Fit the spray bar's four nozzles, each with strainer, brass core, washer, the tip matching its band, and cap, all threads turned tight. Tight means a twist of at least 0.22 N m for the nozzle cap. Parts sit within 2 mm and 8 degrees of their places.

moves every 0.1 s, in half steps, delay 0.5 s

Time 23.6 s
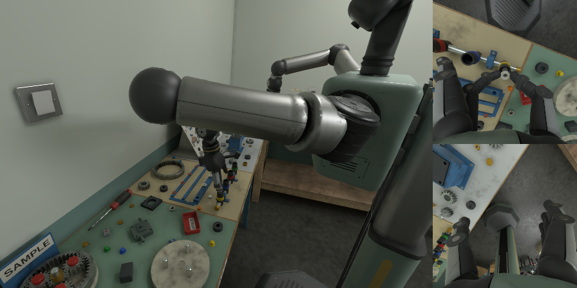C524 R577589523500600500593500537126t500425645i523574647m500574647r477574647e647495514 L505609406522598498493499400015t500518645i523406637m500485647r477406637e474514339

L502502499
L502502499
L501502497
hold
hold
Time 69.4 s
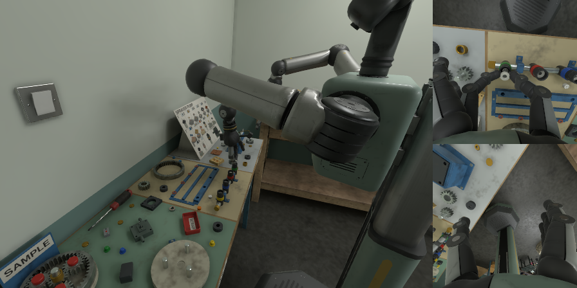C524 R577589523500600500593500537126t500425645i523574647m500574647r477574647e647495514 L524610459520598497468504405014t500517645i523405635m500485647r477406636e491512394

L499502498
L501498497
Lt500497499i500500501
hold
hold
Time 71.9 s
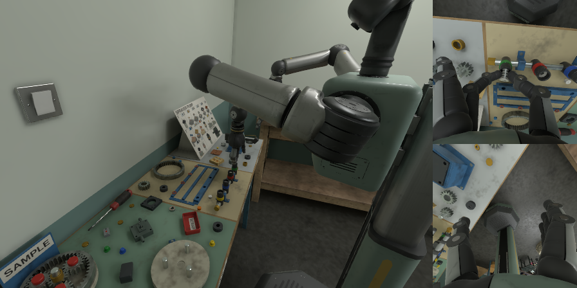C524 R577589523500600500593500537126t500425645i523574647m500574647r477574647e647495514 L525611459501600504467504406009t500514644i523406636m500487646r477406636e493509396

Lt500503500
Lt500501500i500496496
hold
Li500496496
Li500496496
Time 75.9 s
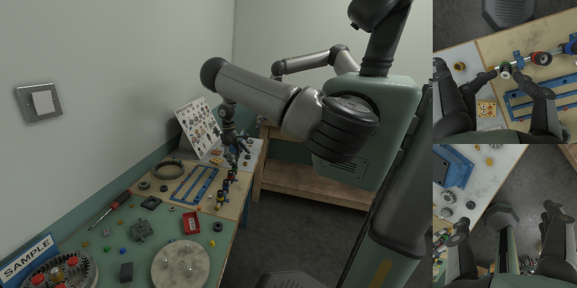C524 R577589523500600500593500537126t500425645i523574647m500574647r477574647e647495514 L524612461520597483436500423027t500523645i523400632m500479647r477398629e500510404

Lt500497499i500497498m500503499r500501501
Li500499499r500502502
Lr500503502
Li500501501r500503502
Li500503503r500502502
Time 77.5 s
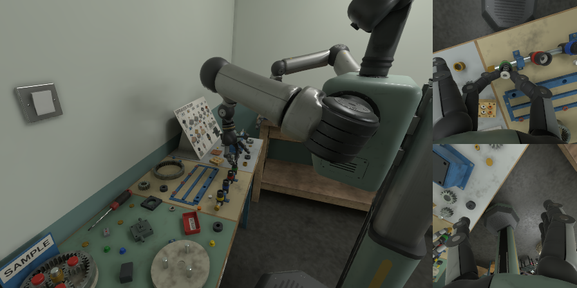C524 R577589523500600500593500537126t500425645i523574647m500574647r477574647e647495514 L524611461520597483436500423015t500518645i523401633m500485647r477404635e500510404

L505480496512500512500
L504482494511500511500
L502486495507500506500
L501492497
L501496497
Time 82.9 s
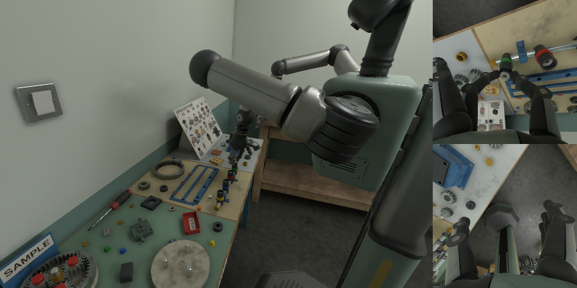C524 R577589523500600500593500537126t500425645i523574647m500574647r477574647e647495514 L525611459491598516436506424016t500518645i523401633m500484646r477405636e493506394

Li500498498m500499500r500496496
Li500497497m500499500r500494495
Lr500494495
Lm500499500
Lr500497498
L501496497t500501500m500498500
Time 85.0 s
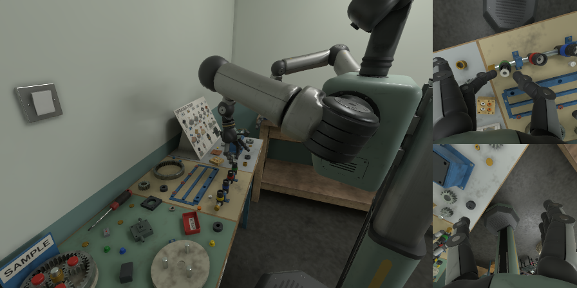C524 R577589522500600500593500537126t500425645i523574647m500574647r477574647e647495514 L524608461520597484438500422028t500524645i523402633m500478647r477397629e499510403

L501502497
L500508500
L500512500
L501510497
L501506497
L500504496
hold
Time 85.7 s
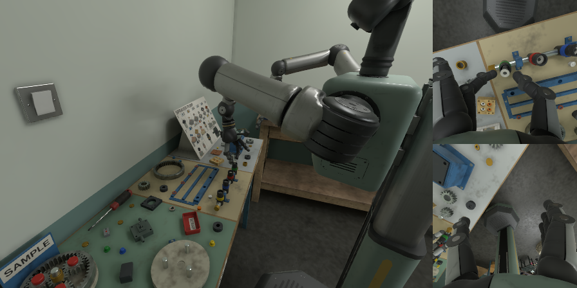C524 R577589523500600500593500537126t500425645i523574647m500574647r477574647e647495514 L524608461520597484438500422028t500524645i523402633m500478647r477397629e499510403

L501500497
hold
hold
hold
Lt500496500i500496496m500503500
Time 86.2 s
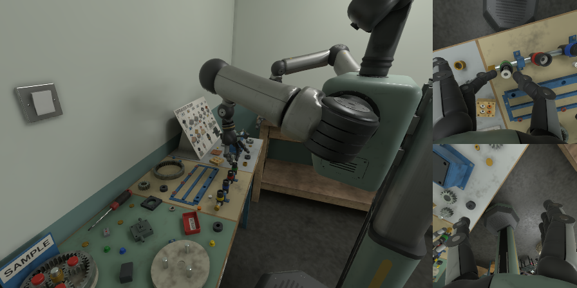C524 R577589523500600500593500537126t500425645i523574647m500574647r477574647e647495514 L524611461520597484438500422028t500524645i523402633m500478647r477397629e500512403

Lt500495500m500505500
Lt500495500
Lt500495500m500505500
Lt500495500m500505500
Lt500500499i500495496m500505500
Lt500501500m500505500
Lt500497499m500502499
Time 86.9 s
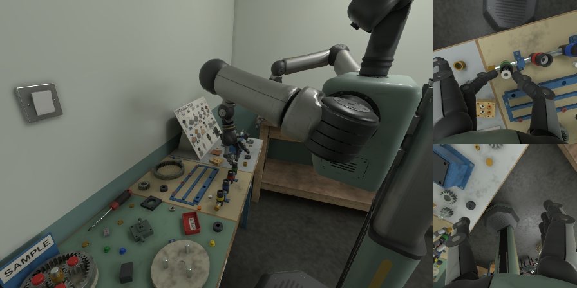C524 R577589523500600500593500537126t500425645i523574647m500574647r477574647e647495514 L524611461520597484438500422024t500522645i523402633m500480647r477397629e500512404

Li500499499m500502499r500502501
Lt500495499i500501501r500503502
Li500502502r500503502
Lm500503499r500504504
Lr500503503
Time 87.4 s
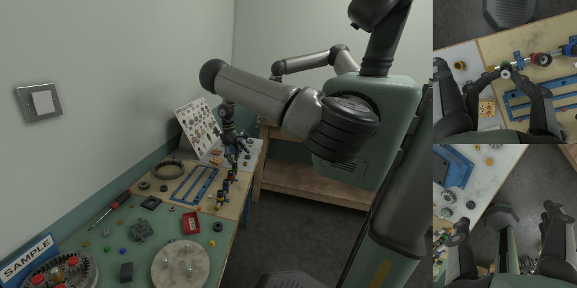C524 R577589523500600500593500537126t500425645i523574647m500574647r477574647e647495514 L524611461520597484438500422015t500519645i523400632m500486647r477397629e500512403

Lr500504503
Li500501501r500501500
hold
hold
L501496497
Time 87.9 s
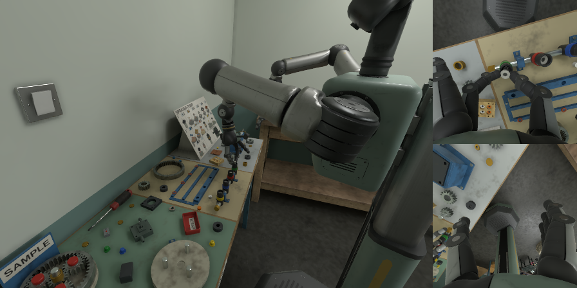C524 R577589523500600500593500537126t500425645i523574647m500574647r477574647e647495514 L524611461520597484438500422014t500517645i523401632m500485647r477401632e500512404

L500494496503500501500
L502490495504500505500
L502486495508500508500
L502484495508500510500
L504482494509500511500
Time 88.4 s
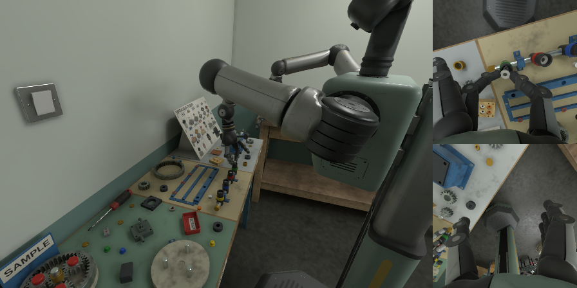C524 R577589523500600500593500537126t500425645i523574647m500574647r477574647e647495514 L524611461520597484438500422014t500517645i523401633m500485647r477407637e500512404

L505480496510500513500
L505482496509500511500
L503488497505500507500
L501492497
L501494497
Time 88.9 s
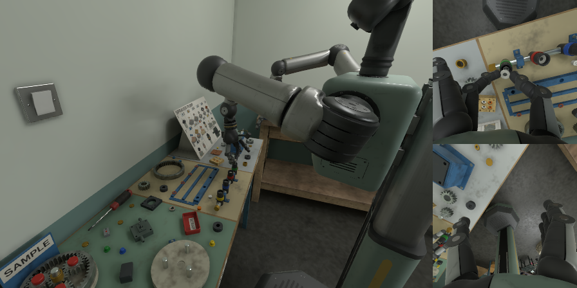C524 R577589523500600500593500537126t500425645i523574647m500574647r477574647e647495514 L524609461515598488438500422014t500517645i523402633m500485647r477407637e498509401

hold
hold
hold
hold
hold
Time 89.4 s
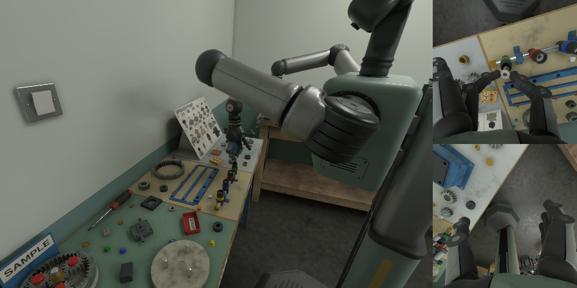C524 R577589523500600500593500537126t500425645i523574647m500574647r477574647e647495514 L525605461507600494438500422014t500517645i523402633m500485647r477407637e497506399

hold
L498502496503500497500
L498506494505498491500
L496508491507496486500
L496510491507496486500
L497510493506498489500
L498510496
L501510497
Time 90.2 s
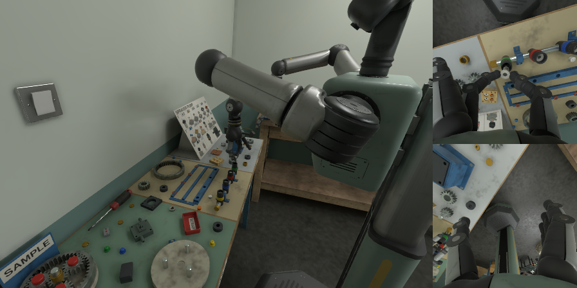C524 R577589523500600500593500537126t500425645i523574647m500574647r477574647e647495514 L525605461508599494438501422014t500517645i523402633m500485647r477407637e497506398

L502508499
L501508497
hold
L498502496
L498502496
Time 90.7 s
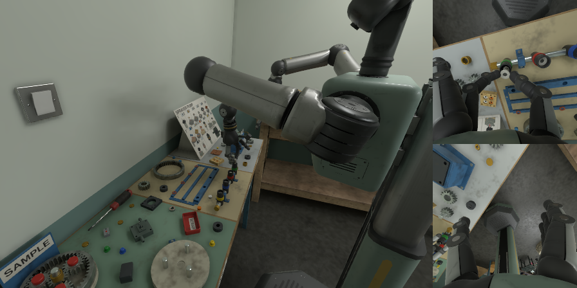C524 R577589523500600500593500537126t500425645i523574647m500574647r477574647e647495514 L524608460518598500441511420014t500517645i523402633m500485647r477407637e490510392

L501504497
hold
L501502497
L501498497
hold
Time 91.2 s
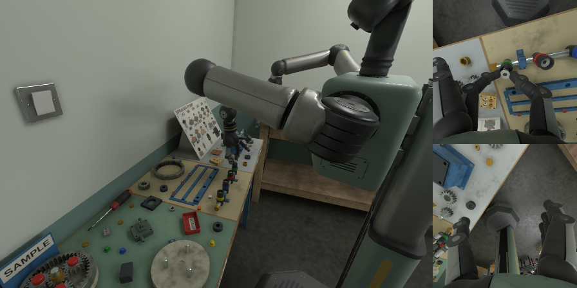C524 R577589523500600500593500537126t500425645i523574647m500574647r477574647e647495514 L524610460518598500440511420014t500517645i523402633m500485647r477407637e490511393

hold
hold
hold
hold
L499500498
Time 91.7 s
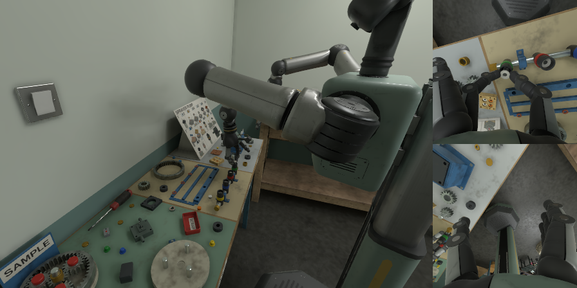C524 R577589523500600500593500537126t500425645i523574647m500574647r477574647e647495514 L524611460518598500441511420014t500517645i523402633m500485647r477407637e491512393

L497500499503500503500
L500498500504500505500
L502498499505500507500
L500498496508502508500
L499498492508502508500
L501500491508500510500
L504500494509500511500
L507498495509502511500
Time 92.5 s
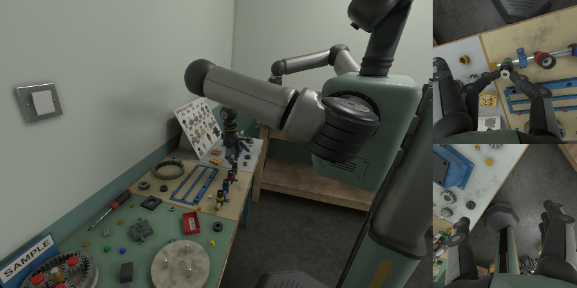C524 R577589523500600500593500537126t500425645i523574647m500574647r477574647e647495514 L524611460516599502440511421014t500517645i523402633m500485647r477407637e490512393

L507498495508502510500
L507500495507500506500
L505500496503500503500t500499500r500496497
Lm500501500r500499499
Lt500501500m500499500r500499500
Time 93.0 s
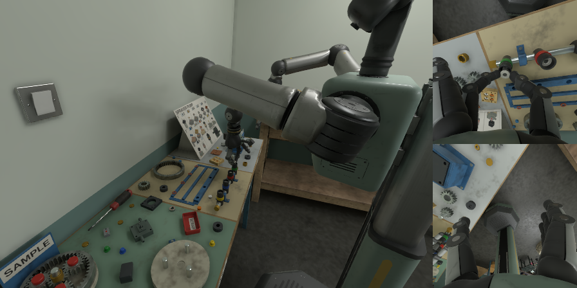C524 R577589523500600500593500537126t500425645i523574647m500574647r477574647e647495514 L524611459507599509439511422014t500517645i523402633m500485647r477407637e490510391

Lr500501500
Lt500501500m500499500
Lt500501500m500499500r500501501
L500500496t500504500m500497500r500502502
Lt500505500m500496500r500502502
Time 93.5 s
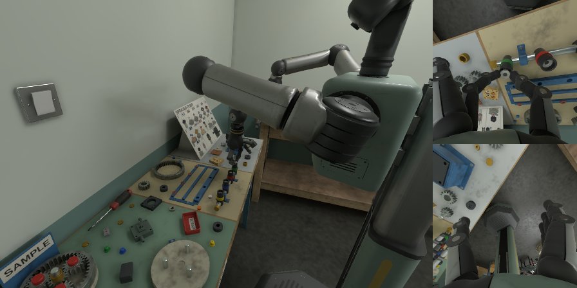C524 R577589523500600500593500537126t500425645i523574647m500574647r477574647e647495514 L525611459503599512438511423014t500517645i523402633m500485647r477407637e490510391

Lt500506500r500499500
Lt500503500i500499499m500497500r500496497
Lt500501500i500498498r500493495
Lt500499500i500497497r500495496
Lr500495496
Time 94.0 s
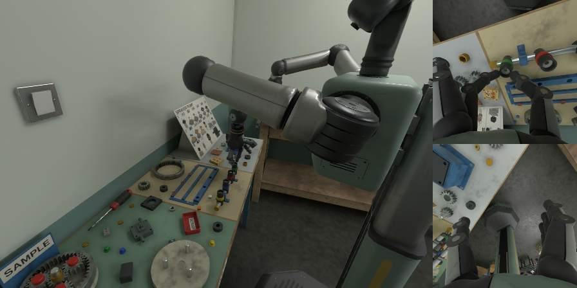C524 R577589523500600500593500537126t500425645i523574647m500574647r477574647e647495514 L525611459503599512438511423019t500520645i523402633m500483647r477408638e490510391

Lr500494495
hold
L501494497501500502500t500498500i500495496m500501500r500496496
L500478494i500496496r500498498
L493464488
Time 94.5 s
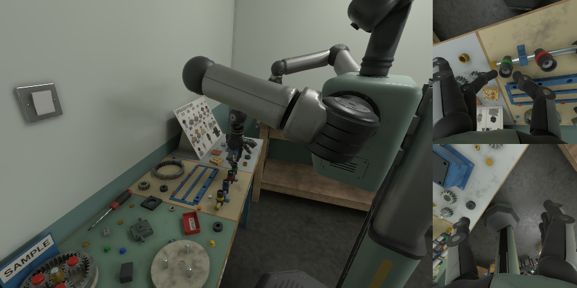C524 R577589523500600500593500537126t500425645i523574647m500574647r477574647e647495514 L525611459503599512438511423026t500523645i523402633m500479647r477403634e489510391

L468470470i500496496r500497497
L441486451500502500500i500498498e469488441
L419504436498504501500e465494430
L408514430499506503500e463502422
L405518427499508503500i500495496e466506419
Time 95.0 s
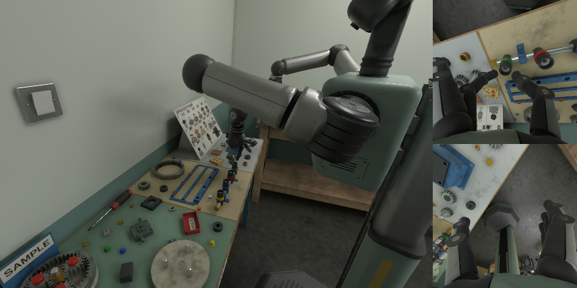C524 R577589523500600500593500537126t500425645i523574647m500574647r477574647e647495514 L525608458502599513438511423024t500521645i523401632m500480647r477400631e489509390

L402518426497508503500e473504420
L401518424498508505500e479506422
L404518425500508504500e483512427
L405516427500506504500i500498498e486512430
L402518426498506505500e490512435
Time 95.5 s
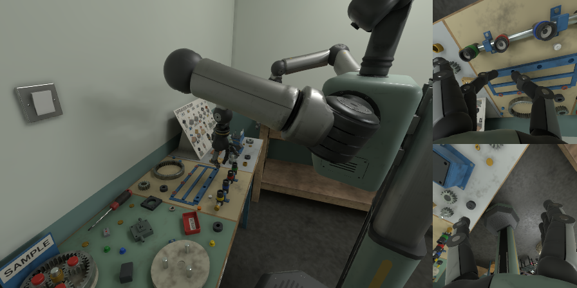C524 R577589523500600500593500537126t500425645i523574647m500574647r477574647e647495514 L505608444501599512435510425023t500521645i523403634m500480647r477400631e482506373

L402518426498508505500e493518436
L403518428499508503500i500498498e493532436
L404518425499506503500i500497497
L403518428500506504500e498530449
L403518428498508505500e500526459
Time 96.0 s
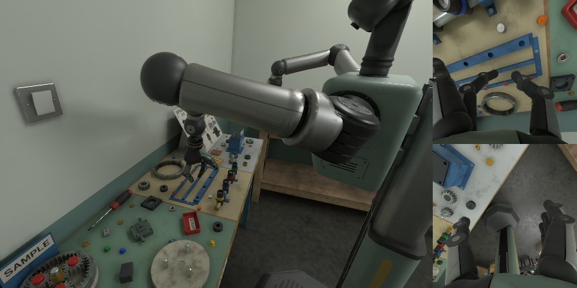C524 R577589523500600500593500537126t500425645i523574647m500574647r477574647e647495514 L478613424498599511429507430023t500521645i523399630m500480647r477400631e476508351

L406516429498508505500
L406516429500506504500e501526471
L409516432500506504500e499528483
L420516438500506504500
L436510451
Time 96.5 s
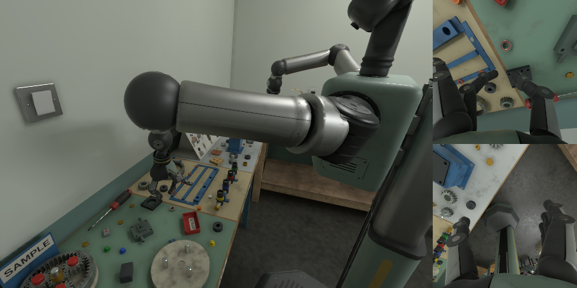C524 R577589522500600500593500537126t500425645i523574647m500574647r477574647e647495514 L450618404496599510424504435023t500521645i523399631m500480647r477400631e475515333

L456506466
L475502480
L490500491
hold
hold
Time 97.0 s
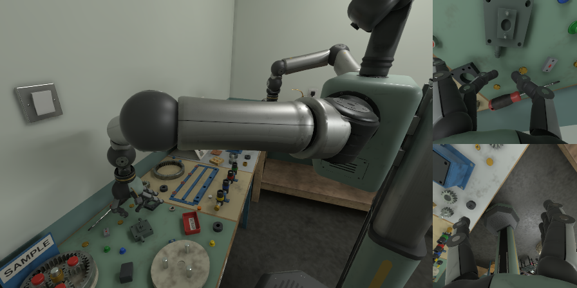C524 R576589522500600500593500537126t500425645i523574647m500574647r477574647e647495514 L426623385493599510420501439023t500521645i523399631m500480647r477400631e475521326

hold
L502498499
hold
hold
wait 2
L503498501
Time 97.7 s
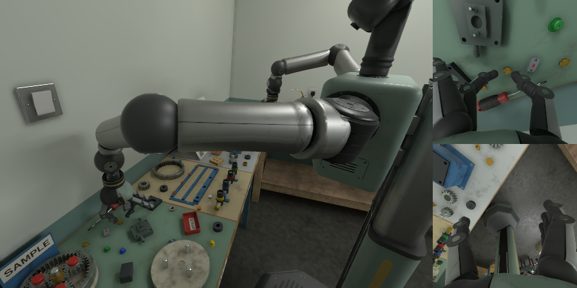C524 R577589522500600500593500537126t500425645i523574647m500574647r477574647e647495514 L420624382493599510420500439023t500521645i523399631m500480647r477400631e475522326

hold
L504498500
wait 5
L499498498
L495500498
L493502499
L494504500
L496506500
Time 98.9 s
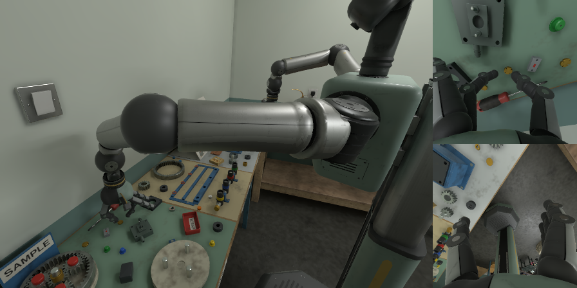C524 R577589522500600500593500537126t500425645i523574647m500574647r477574647e647495514 L421624382493599510420500439023t500521645i523399631m500480647r477400631e475522326

L500506500
L500506500
L500506500
L502508499
hold
